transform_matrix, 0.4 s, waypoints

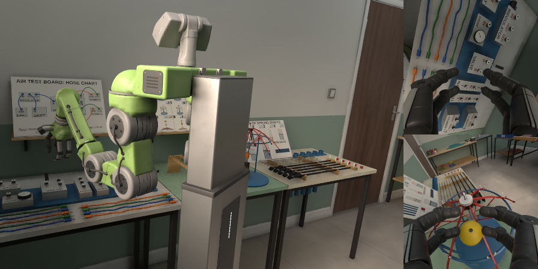R 124 -725 335, -63 -62 -46, -63 76 -17, 26, tips 18 -22 129, 18 20 129, -18 25 130, -18 -26 130. L 555 113 246, 37 -7 -93, 91 -16 37, 40, tips 18 28 147, 18 -28 146, -18 -28 147, -18 28 146. Base. Camera -540 883 639, 48 -85 -22, -86 -50 7
right matrix: -0.461 -0.626 -0.629 0.124 -0.182 0.760 -0.624 -0.725 0.868 -0.174 -0.465 0.335; gripper: 0.026; thumb: 0.018 -0.022 0.129; index: 0.018 0.020 0.129; middle: -0.018 0.025 0.130; ring: -0.018 -0.026 0.130
left matrix: 0.177 0.913 0.368 0.555 0.984 -0.164 -0.066 0.113 0.000 0.374 -0.927 0.246; gripper: 0.040; thumb: 0.018 0.028 0.147; index: 0.018 -0.028 0.146; middle: -0.018 -0.028 0.147; ring: -0.018 0.028 0.146
base: 0.000 0.000 0.000

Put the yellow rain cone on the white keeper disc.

right matrix: -0.403 -0.617 -0.676 0.058 -0.255 0.785 -0.564 -0.786 0.879 -0.055 -0.473 0.365; middle: -0.018 0.020 0.129; ring: -0.018 -0.022 0.129
left matrix: 0.176 0.913 0.368 0.555 0.984 -0.163 -0.066 0.113 -0.001 0.374 -0.927 0.246
